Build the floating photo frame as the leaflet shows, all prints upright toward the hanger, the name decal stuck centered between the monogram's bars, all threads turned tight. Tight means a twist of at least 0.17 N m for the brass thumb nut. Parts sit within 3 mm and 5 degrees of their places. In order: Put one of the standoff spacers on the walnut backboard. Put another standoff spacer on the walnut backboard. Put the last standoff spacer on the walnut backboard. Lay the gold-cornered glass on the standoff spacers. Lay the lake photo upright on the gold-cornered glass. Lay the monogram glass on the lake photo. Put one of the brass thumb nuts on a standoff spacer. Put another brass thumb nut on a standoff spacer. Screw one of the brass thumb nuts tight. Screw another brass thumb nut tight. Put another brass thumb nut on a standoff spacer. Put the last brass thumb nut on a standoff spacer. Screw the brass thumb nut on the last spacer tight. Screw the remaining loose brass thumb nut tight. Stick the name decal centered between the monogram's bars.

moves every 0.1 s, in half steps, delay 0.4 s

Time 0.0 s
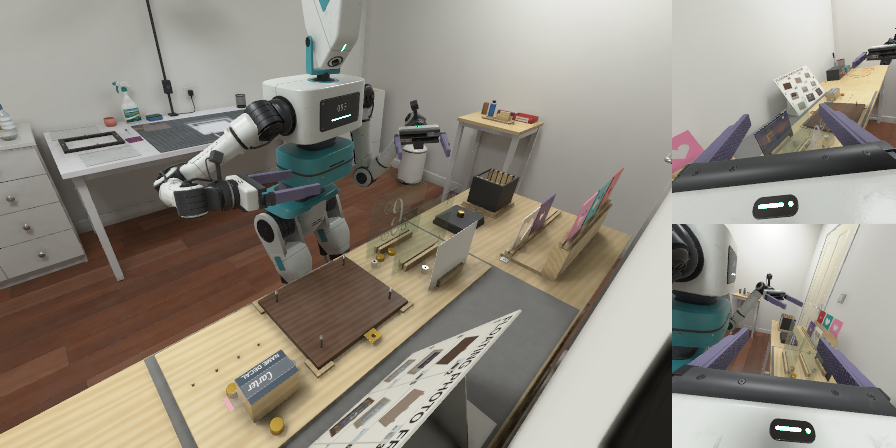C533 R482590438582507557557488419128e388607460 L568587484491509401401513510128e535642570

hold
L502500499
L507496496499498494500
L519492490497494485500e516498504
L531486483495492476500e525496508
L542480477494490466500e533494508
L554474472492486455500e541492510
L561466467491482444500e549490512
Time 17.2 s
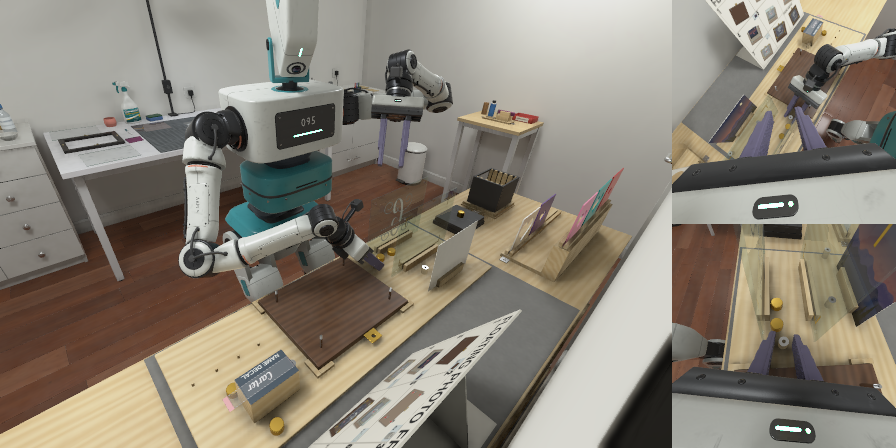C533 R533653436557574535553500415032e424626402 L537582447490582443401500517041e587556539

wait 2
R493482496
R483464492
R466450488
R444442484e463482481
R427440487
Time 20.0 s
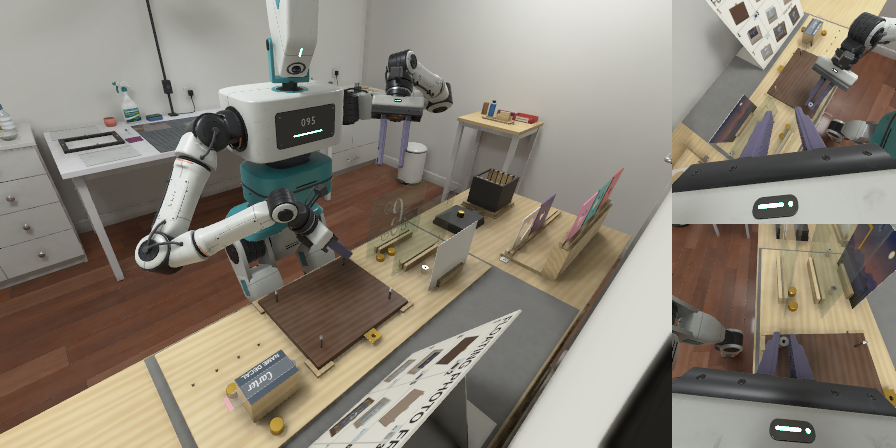C533 R511641432557574535552500415017e403619398 L537582447490582443401500517041e587557539

R500518500
R500506500
hold
hold
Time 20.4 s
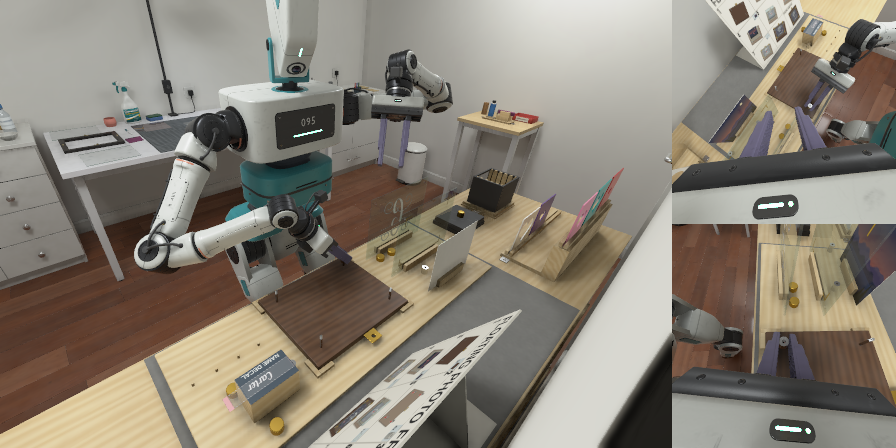C533 R511646432557574535552500415017e402620400 L536582447490582443401500517041e587557539

hold
hold
hold
R497482497
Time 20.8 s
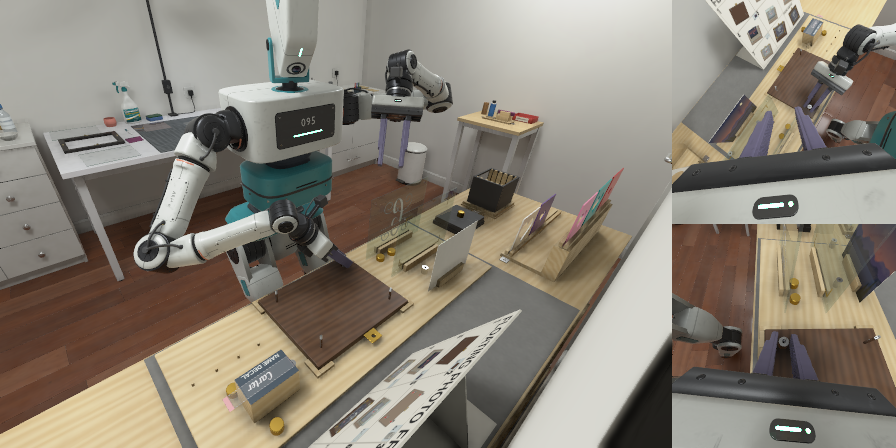C533 R511649432557574535552500415033e401621401 L537582447490582443401500517041e587557539

R497464495
R507452487502496499500
R524450479505492497500
R552464463506486493500
R579478453509480490497
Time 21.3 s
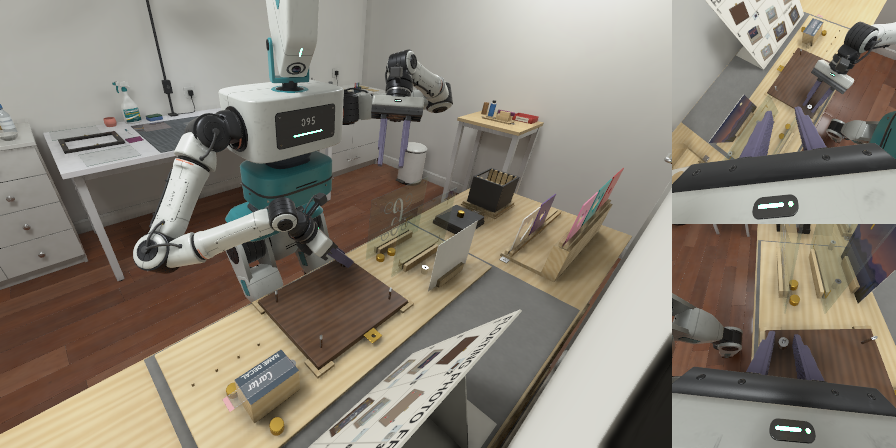C533 R510646431557574535552500415034e401620400 L537582447490582443401500517041e587557539

R590486450511478488500
R591486448509480488500
R591488446507480487500e602488496
R590490450507480489500e607480501
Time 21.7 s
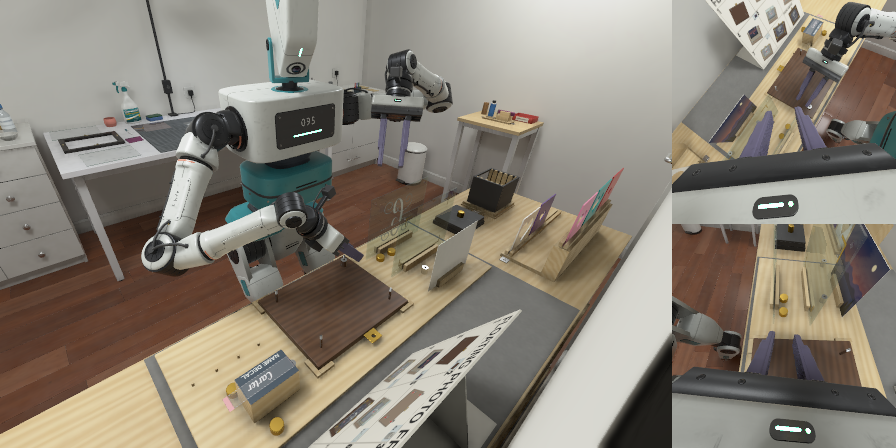C533 R519637425556571542559501419034e409618395 L536582447490582443401500517041e587557539

R584500467506484491500
R577514490504488493500
R567536520501494494500
R558548543499498498500
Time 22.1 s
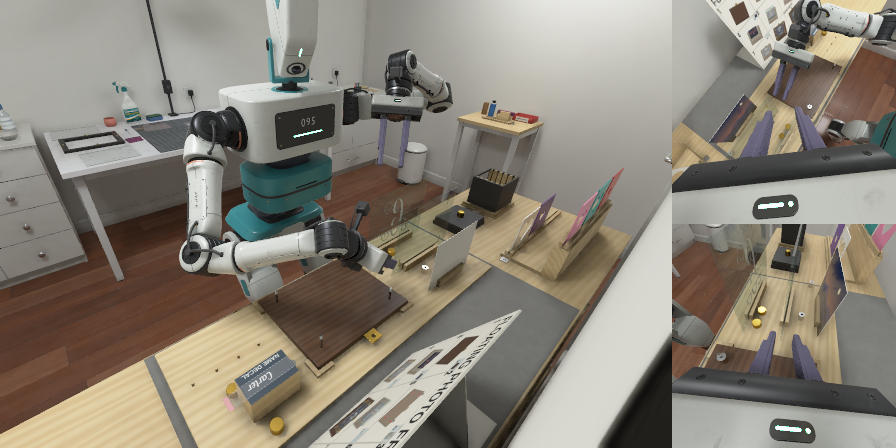C533 R539634414553562558573501431031e430616393 L536582447491582443401500517041e587557539

R543546543
R527532531
R511518515500502500500
hold
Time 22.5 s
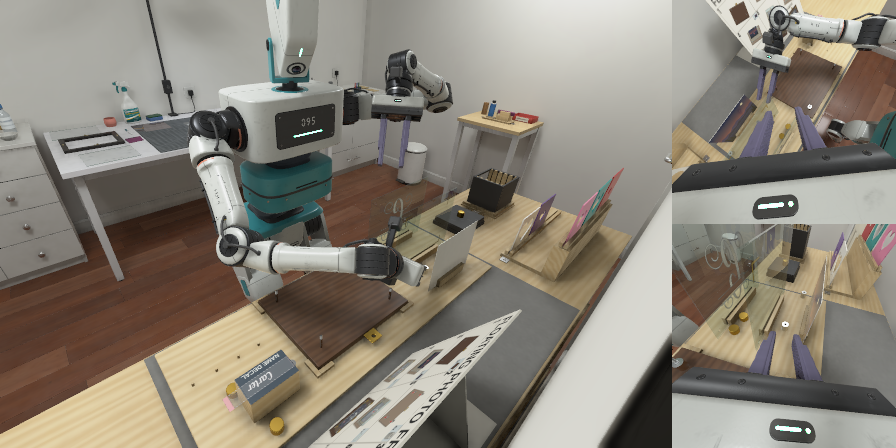C533 R555638415551557565579500438031e450611396 L537582447491582443401500517041e587556539

hold
hold
R506506508
R514512518
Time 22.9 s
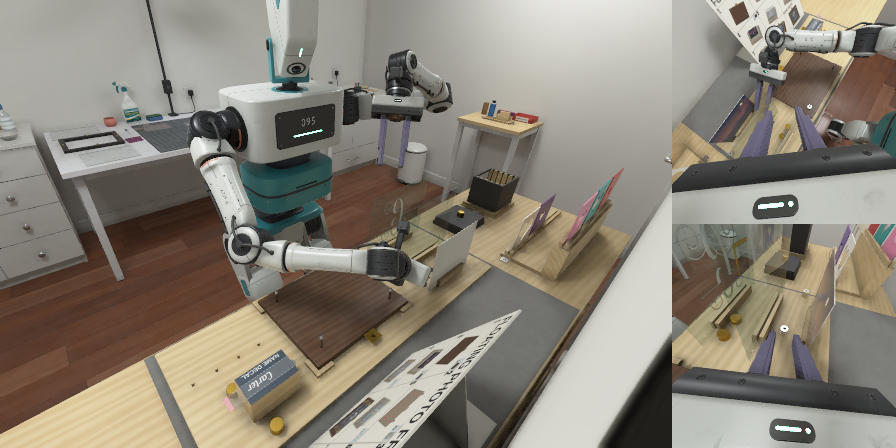C533 R560644421551557564578500438031e455613400 L537582447490582443401500517041e587557539

R519518523
R519520523
R519522525
R519524525
R519520523
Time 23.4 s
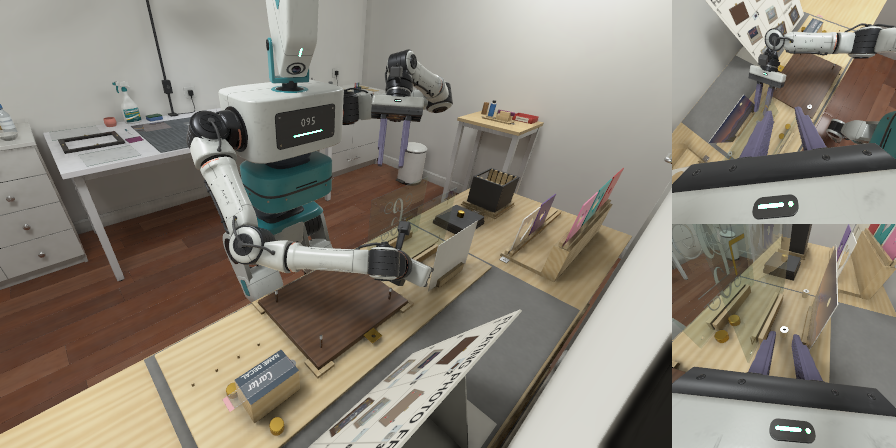C533 R561645422551557564578500438031e456614401 L536582447490582443401500517041e587557539

R516518518
R510510511
hold
hold
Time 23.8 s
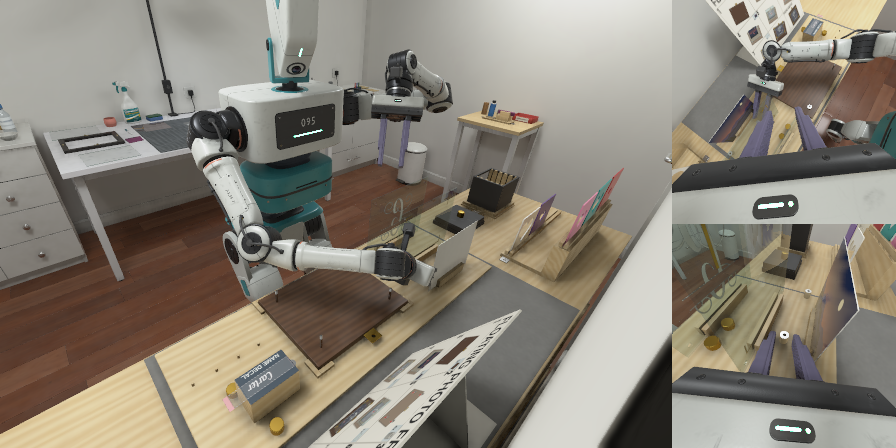C533 R565650428551557564578500438031e459615405 L537582447490582443401500517041e587557539

R500500500500502500469
hold
hold
hold
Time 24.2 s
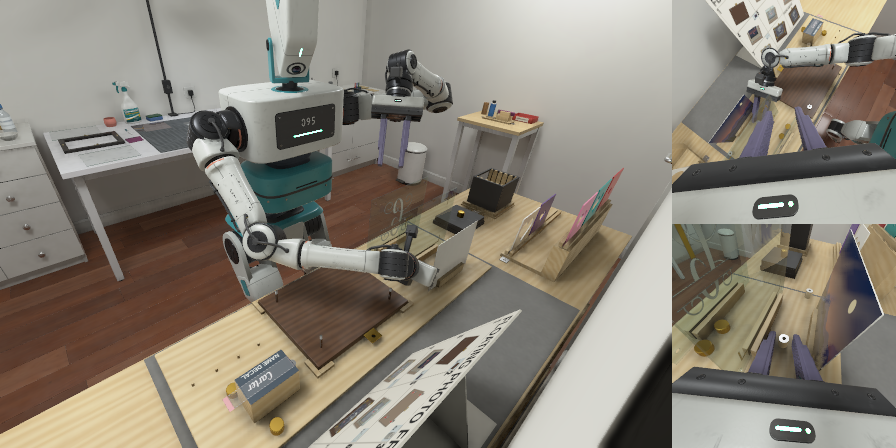C533 R568652430551557564578500438031e461615407 L536582447490582443401500517041e587557539

hold
hold
R492482492
R482464479500502500500
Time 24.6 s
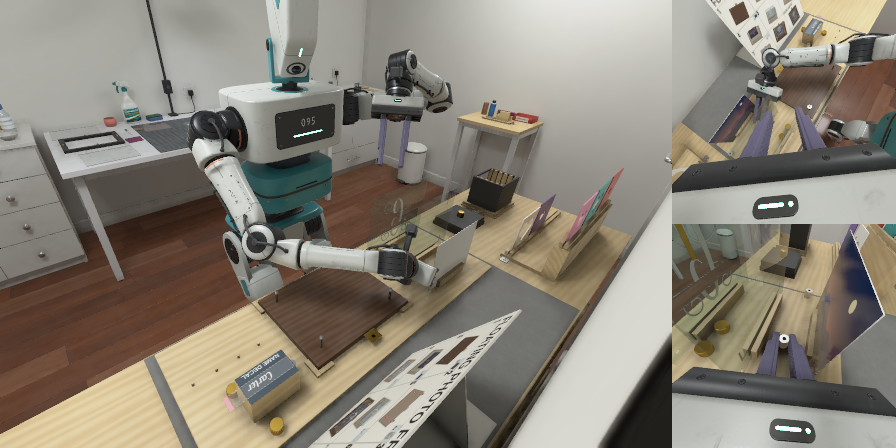C533 R568652430551557564578500437017e460615407 L536582447490582443401500517041e587557539

R465454459500516500500
R448454442500532500500e410526470
R433458428500548500500e382534478
R428462423502560500500e370530483
R424462424502566499500e372520492
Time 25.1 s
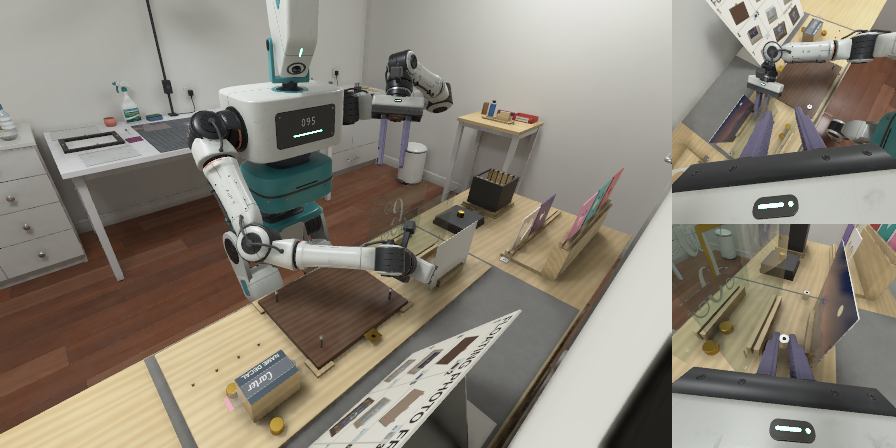C533 R565647427553558562576500435017e458615404 L537582447490582443401500517041e587557539

R427462427500564498500e389512500
R440466442500550498500e422506506
R458478459502534500500
R480490479502518500500
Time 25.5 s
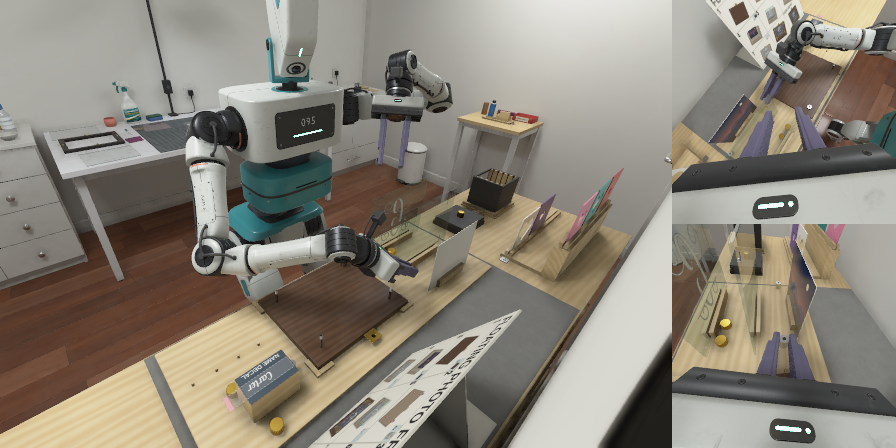C533 R550638411573558536545500411017e434621399 L536582447490582443401500517041e587557539

R496498493
hold
hold
R500516500
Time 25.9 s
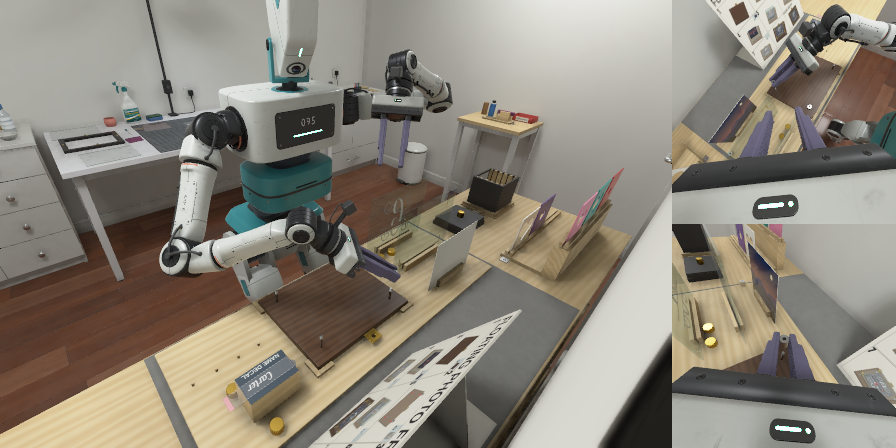C533 R538632399581557510512500401017e415623399 L536582447490582443401500517041e587557539

R500532500
R500534498
R500528500
R500522500
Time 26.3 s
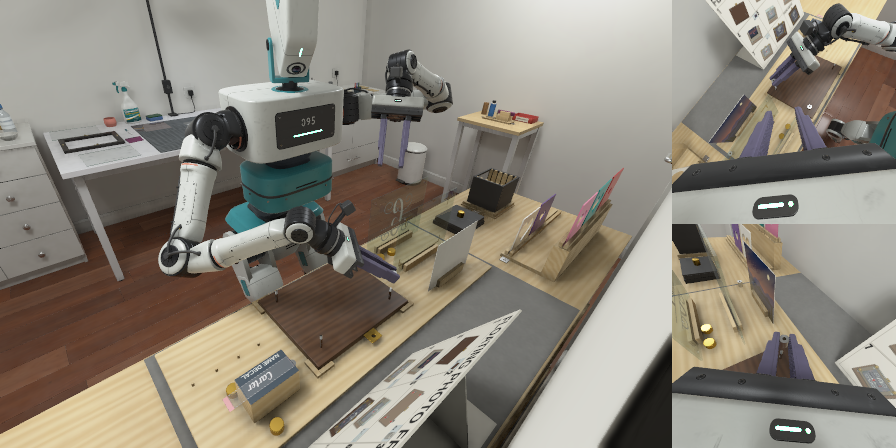C533 R538632399582557509511500401017e415623400 L537582447490582443401500517041e587557539

R500518500
hold
hold
hold
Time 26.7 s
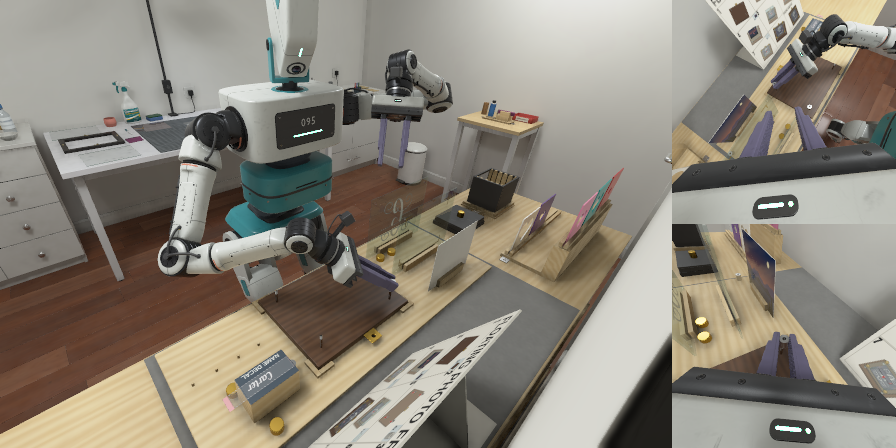C533 R538639399582557510512500401017e413624402 L537582447490582443401500517041e587557539

hold
R500514500
R500528500
R500534500
R500532500500500500517
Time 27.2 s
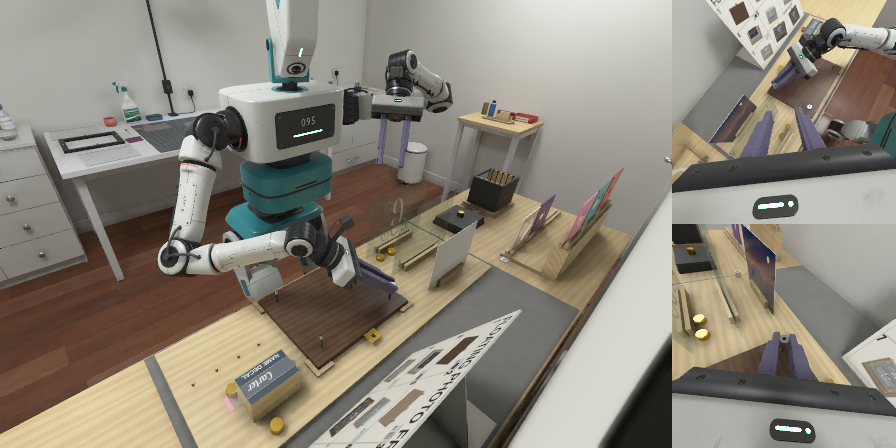C533 R538641399581557510512500401017e412625402 L537582447490582443401500517041e587557539

R500520500
R500508500
hold
hold
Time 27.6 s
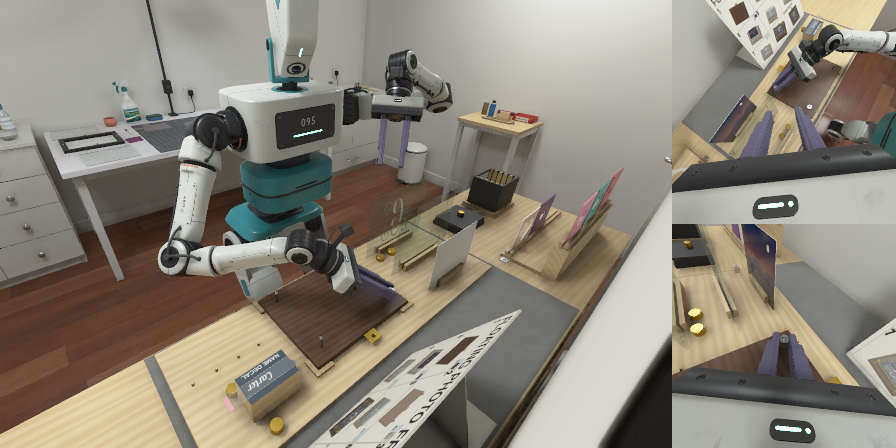C533 R538647399582557510512500401017e412626404 L537582447490582443401500517041e587557539

hold
R494478499 L518504502500502500500
R486458497500500502500 L542508506498506501500
R468454480495494511500 L571514513495510503500
R447460463491486522500 L595520517495512503497
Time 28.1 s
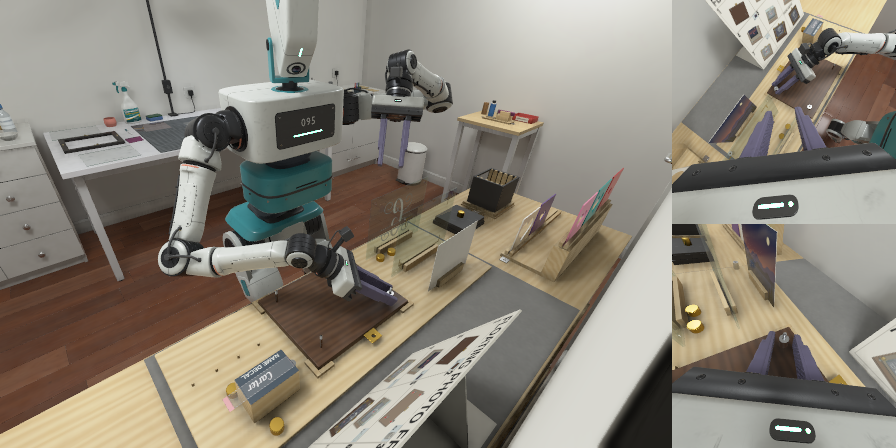C533 R538648399582557510512500401034e411627404 L537582447490582443401500517041e587557539

R426476441484478533500 L605520515494514501500
R411494425481472543500 L605520515494514501500
R403500417480470549500 L607522517494514501500
R401498415480470549497 L607522517494514501500
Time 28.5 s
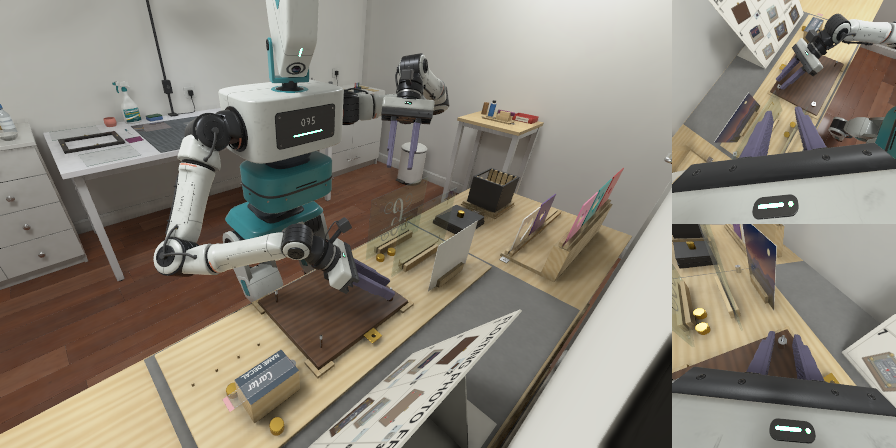C533 R535642397579560510513499401034e410623401 L545584449487581442402499521041e586561547

R399498414480470549500 L607522517494514501500
R397498414478470550500 L605522517494514501500
R398496412478470550500 L599526516496512499500
R403494415481470547500 L591534514496512499500e506506483
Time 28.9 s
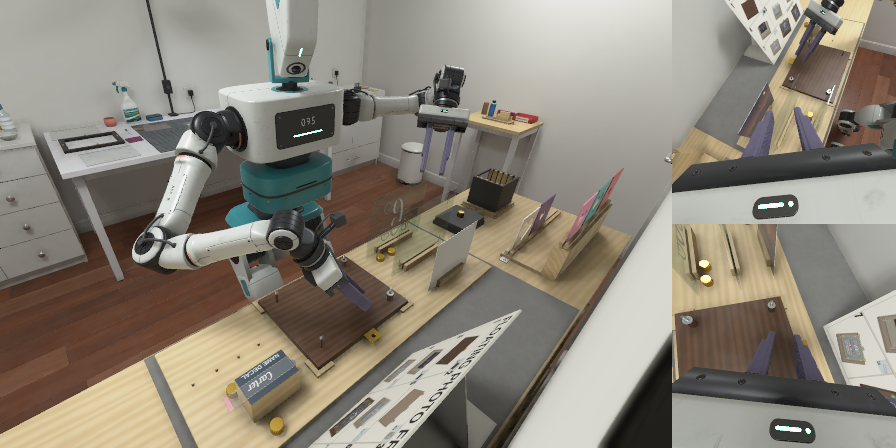C533 R517638382556582513533493406034e409608388 L568588452479578441405499532038e583567561

R424494432485476537500e514454483 L577548512496510499500
R447496454487484528500e503458486 L560562508496508499500
R471498475492492515500 L538580505
L522594503500502500500
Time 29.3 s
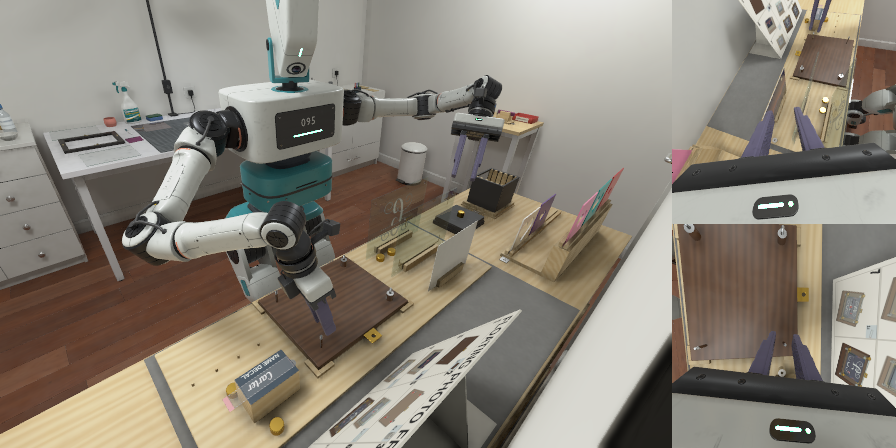C533 R495637363521597507555494417031e413595381 L591593456472575440409499542038e583570561

L510604502
L504610501
L500612500
L500606500
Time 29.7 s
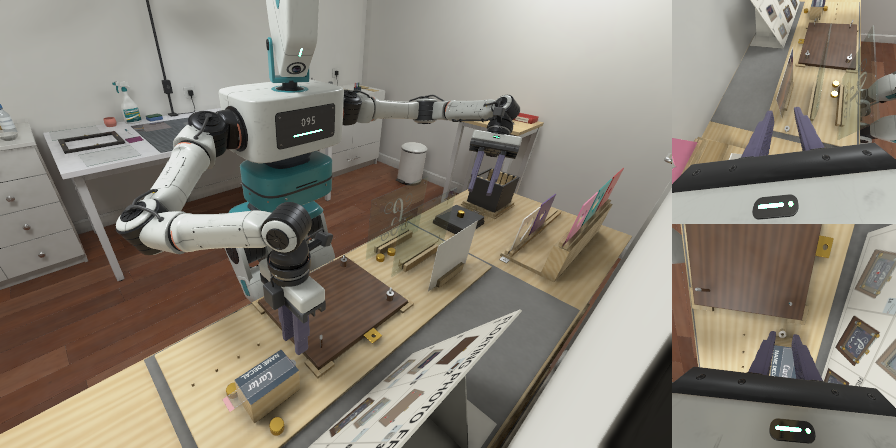C533 R483636352501600500566500425031e414587378 L605607459467573440412500547038e583573559

R500500500 L500582500
L500554500
L500526500
hold
